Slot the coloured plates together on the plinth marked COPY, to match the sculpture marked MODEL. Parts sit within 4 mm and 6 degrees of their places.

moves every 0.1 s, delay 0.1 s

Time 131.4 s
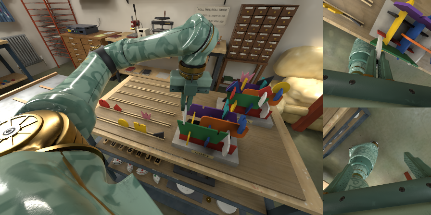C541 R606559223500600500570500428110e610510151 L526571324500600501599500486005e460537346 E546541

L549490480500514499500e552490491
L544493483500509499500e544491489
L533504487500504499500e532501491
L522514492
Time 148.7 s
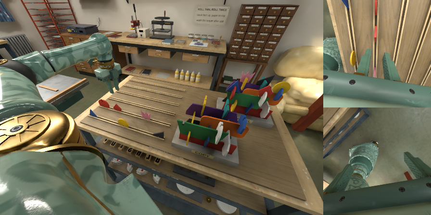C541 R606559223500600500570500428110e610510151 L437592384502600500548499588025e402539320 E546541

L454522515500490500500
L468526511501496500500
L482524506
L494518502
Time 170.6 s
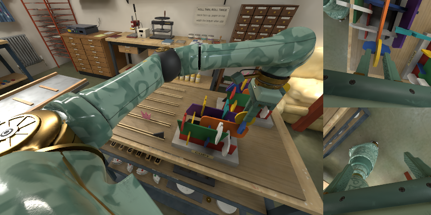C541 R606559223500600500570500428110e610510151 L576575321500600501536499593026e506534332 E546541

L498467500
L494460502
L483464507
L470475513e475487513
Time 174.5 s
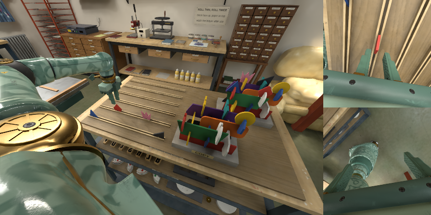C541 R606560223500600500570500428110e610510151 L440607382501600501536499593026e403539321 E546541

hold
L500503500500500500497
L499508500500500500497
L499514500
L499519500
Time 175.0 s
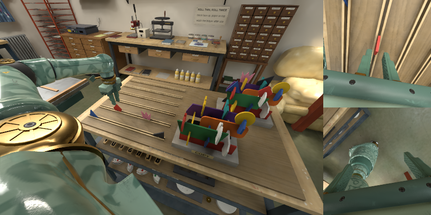C541 R606560223500600500570500428110e610510151 L440611382501600500536499593023e404539322 E546541

L499520500500500500497
L500515499
L500509499
hold
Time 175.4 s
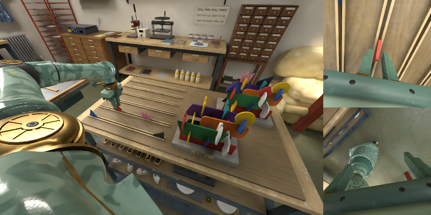C541 R606560223500600500570500428110e610510151 L440618382501600500536500593020e405540323 E546541

hold
L500500500501500500480
hold
hold
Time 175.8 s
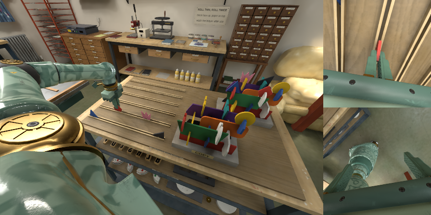C541 R606560223500600500570500428110e610510151 L440618382501600501536499593005e405540323 E546541

hold
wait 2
L500492500
L500482500e496500497
L502469498e494500494
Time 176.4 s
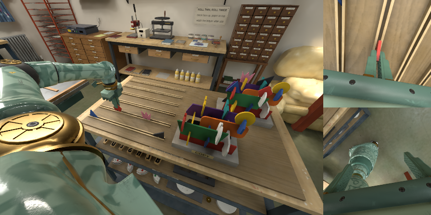C541 R606560223500600500570500428110e610510151 L440614382501600501536499593005e404540322 E546541

L507461496
L517457489
L529458483499500500500
L539465477
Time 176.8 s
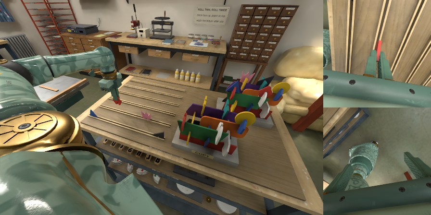C541 R606559223500600500570500428110e610510151 L447597378501600501536498593005e403539320 E546541

L546474473
L549480471
L550481471
L550481471
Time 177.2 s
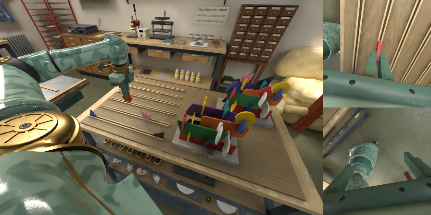C541 R606560223500600500570500428110e610510151 L467586366501600501536499593005e407539325 E546541

L549481471
L549481470
L550481470
L549480471e540497524
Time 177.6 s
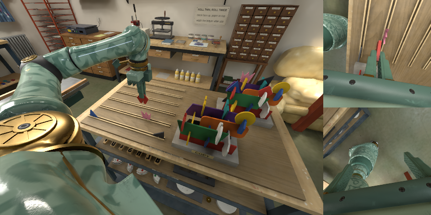C541 R606560223500600500570500428110e610510151 L488578353500600501536499593005e420541335 E546541

L549480471
L548480471
L548481470
L549480470
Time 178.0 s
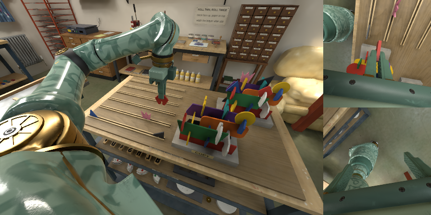C541 R606559223500600500570500428110e610510151 L509570341500600501536499593005e440537343 E546541

L548480471
L548481470
L548481470
L548480471
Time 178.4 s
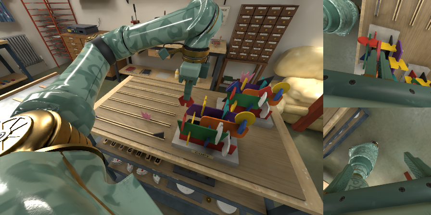C541 R606560223500600500570500428110e610510151 L527562330499600501536499593005e458530345 E546541

L547481471e552484491
L544488473
L539498476
L528512483
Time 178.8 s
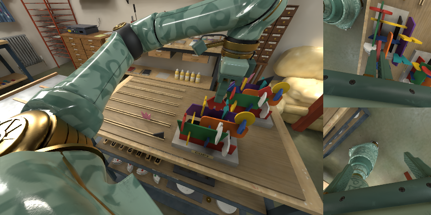C541 R606560223500600500570500428110e610510151 L546556318499600501536499593005e480523342 E546541

L517523490
L507523496
L502517499
L500508500
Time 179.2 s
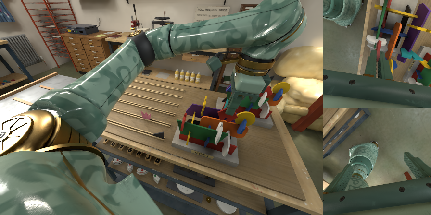C541 R606560223500600500570500428110e610510151 L553565314500600501536499593005e489528340 E546541

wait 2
L499500500
hold
L498500500
hold
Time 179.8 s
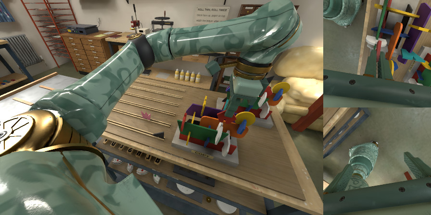C541 R606560223500600500570500428110e610510151 L553566314500600501536499593005e488529340 E546541

L499500500
hold
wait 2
L499502499
L499504498
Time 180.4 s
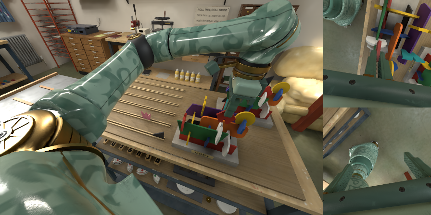C541 R606560223500600500570500428110e610510151 L553566314500600501536499593005e488529340 E546541

L499505498
L499505499
L499505499
L499504500
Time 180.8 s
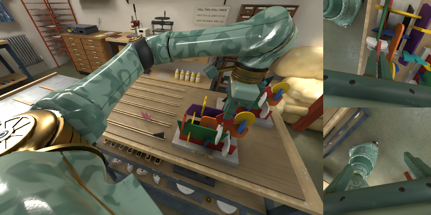C541 R606560223500600500570500428110e610510151 L552568313500600501536499593005e488530341 E546541

L500504500
L500505500
L499505499
L499505499
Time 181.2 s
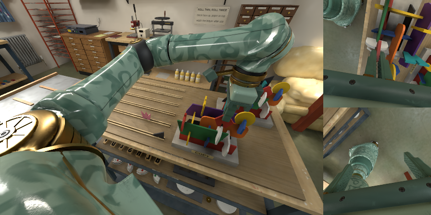C541 R606560223500600500570500428110e610510151 L552570314500600501536499593005e488532341 E546541

L500505500e502506500
L500505500e502507500
L500505500e502507500
L499504500e501505500
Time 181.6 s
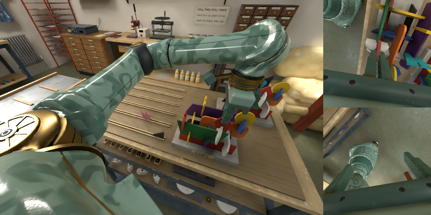C541 R606560223500600500570500428110e610510151 L553573313500600501536499593005e488535341 E546541

L499505499e500502500
L499505499e500503500
L500505500
L500505500
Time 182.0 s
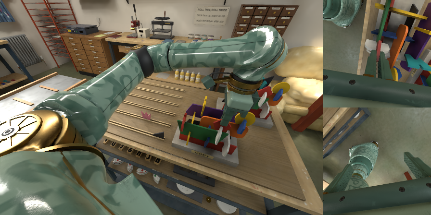C541 R606560223500600500570500428110e610510151 L553575313500600501536499593005e488537341 E546541

L499504500
hold
hold
L500500500500500500521
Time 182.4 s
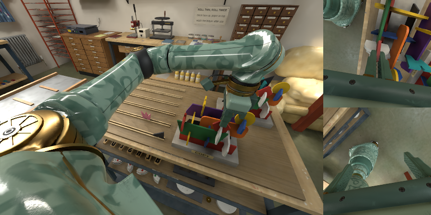C541 R606560223500600500570500428110e610510151 L552576313500600501536499593005e488537341 E546541

L500499500
hold
hold
hold
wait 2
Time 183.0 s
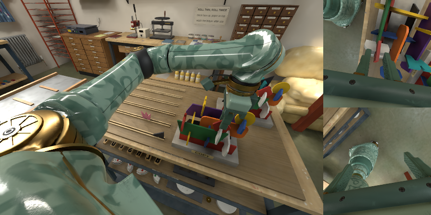C541 R606560223500600500570500428110e610510151 L553576313500600501536499593026e488537341 E546541

hold
hold
L500499499
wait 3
L500492500
L500482500
L498471500
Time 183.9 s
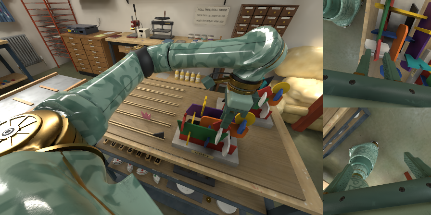C541 R606560223500600500570500428110e610510151 L553573313500600501536499593026e488534341 E546541

L496464502
L489466508
L481475514
L471491521e471499508
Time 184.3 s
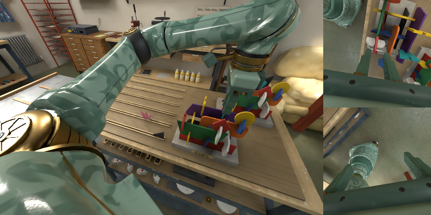C541 R606560223500600500570500428110e610510151 L549560316500600501536499593026e486526341 E546541

L463505527e462511511
L458515531e454518511
L455519533e451520508
L454521534e450521504
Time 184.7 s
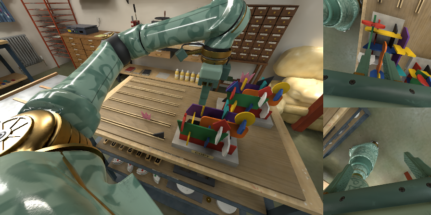C541 R606560223500600500570500428110e610510151 L531564329501600500536499593026e464531346 E546541

L454522534
L454522534
L454521533
L453521533
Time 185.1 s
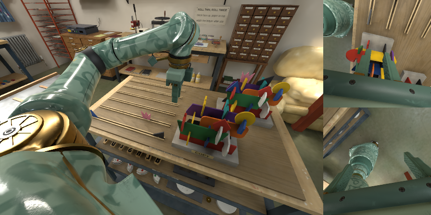C541 R606560223500600500570500428110e610510151 L512574344501600500536500593026e442539344 E546541

L454522533
L455524533500500500500
L457527530
L463535526
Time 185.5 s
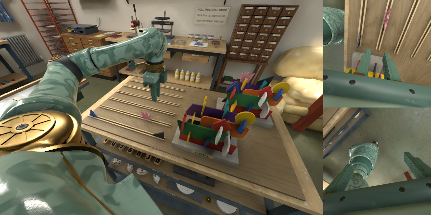C541 R606560223500600500570500428110e610510151 L495583356501600500536500593026e428543339 E546541

L470541521
L480542514
L489538507
L496529502
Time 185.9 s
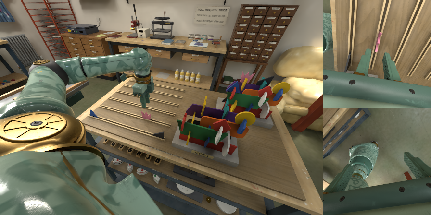C541 R606560223500600500570500428110e610510151 L483602365501600500537500593026e418544333 E546541

L499520501
L500509500
hold
hold
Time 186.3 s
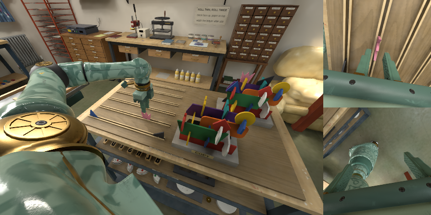C541 R606560223500600500570500428110e610510151 L483607365501600500537499593026e418545333 E546541

L500505499500500500497
L500511500500500500495
L500517500
L499520500
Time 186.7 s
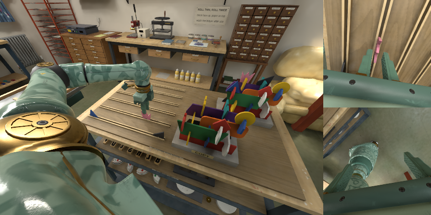C541 R606560223500600500570500428110e610510151 L483610365501600500537499593021e418546334 E546541

L499518499
L500513499
L500506500501500500500
hold
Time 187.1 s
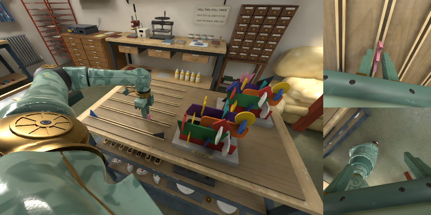C541 R606560223500600500570500428110e610510151 L483618365501600500537499593021e419548334 E546541

hold
L500499500500500500479
hold
hold
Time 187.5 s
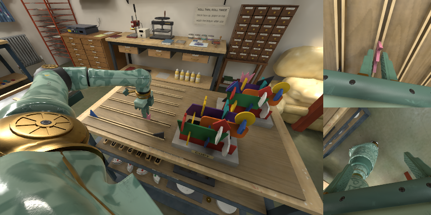C541 R606560223500600500570500428110e610510151 L483617365501600501537499593005e419548334 E546541

L500500499
hold
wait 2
L500492500
L500482500
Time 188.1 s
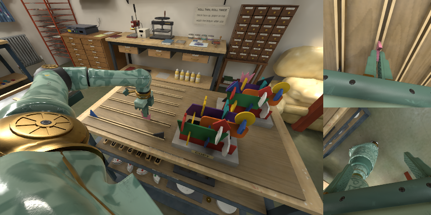C541 R606560223500600500570500428110e610510151 L483617365501600501537499593005e419548334 E546541

L502470499
L506462498
L516455496
L527454493
